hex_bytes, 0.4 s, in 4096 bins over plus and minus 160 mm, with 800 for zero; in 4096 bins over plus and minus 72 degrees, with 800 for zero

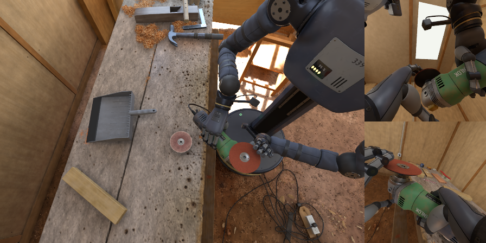R 131 669 190, 10 90 -42, -58 -29 -76, 27, tips 22 26 121, 18 74 124, 4 61 123, -12 66 121, -28 69 109. L 214 625 123, -75 -21 -62, -18 98 -10, 96, tips 15 26 115, 21 -120 115, 4 -119 117, -12 -120 113, -29 -117 93. Camera 793, -1 92 38, 100 1 0

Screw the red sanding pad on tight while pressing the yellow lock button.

800800800800800800E1480080080080080080080080080080083D80580080080080080080080080080015F7FB6128778177A67C38009648357FF91183F7CD7E67E6
